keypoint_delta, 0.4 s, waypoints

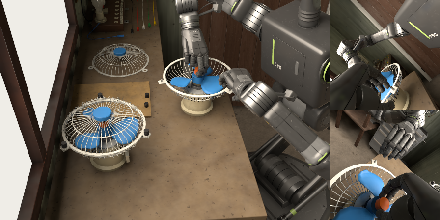R 105 717 1069, 0 100 0, 25 0 -97, 20, tips 15 30 124, 24 65 125, 6 65 125, -10 43 56, -22 42 51. L 205 711 936, -17 86 48, 8 50 -86, 25, tips 15 -27 125, 21 -67 125, 5 -66 126, -12 -68 121, -27 -69 109. Base. Camera 1698, -1 64 77, 100 1 0

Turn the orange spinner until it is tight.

R500500500523500483479500516t502510497i499495498m500495498r500500500l500500500 L500500500500502497499498504t500500500i500500501m500500500r499500500l500500500
